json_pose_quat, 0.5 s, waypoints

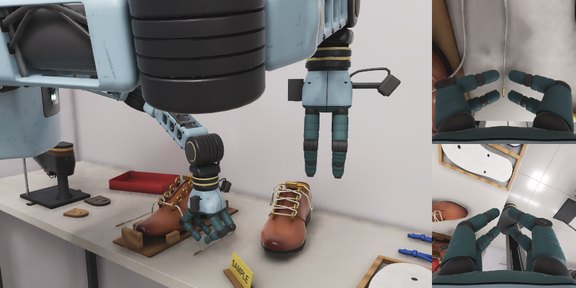R 499 -245 266, 0 0 -100, -56 -83 0, 12, tips 19 -14 131, 19 14 131, -19 14 131, -19 -14 131. L 415 81 15, 2 2 -100, 58 -81 0, 12, tips 19 14 109, 19 -14 109, -19 -14 109, -19 14 109. Base. Camera 195 -695 396, 29 94 -18, 95 -30 -2
{"right": {"position": [0.499, -0.245, 0.266], "rotation": [0.002, 0.957, -0.290, 0.000], "gripper": 0.012, "thumb": [0.019, -0.014, 0.131], "index": [0.019, 0.014, 0.131], "middle": [-0.019, 0.014, 0.131], "ring": [-0.019, -0.014, 0.131]}, "left": {"position": [0.415, 0.081, 0.015], "rotation": [0.007, -0.952, -0.306, -0.014], "gripper": 0.012, "thumb": [0.019, 0.014, 0.109], "index": [0.019, -0.014, 0.109], "middle": [-0.019, -0.014, 0.109], "ring": [-0.019, 0.014, 0.109]}, "base": [0.000, 0.000, 0.000]}

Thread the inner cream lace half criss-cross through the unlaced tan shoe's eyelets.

{"left": {"position": [0.415, 0.081, -0.009], "rotation": [0.006, -0.952, -0.306, -0.015], "gripper": 0.011, "index": [0.019, -0.015, 0.109]}, "base": [0.001, 0.000, -0.001]}
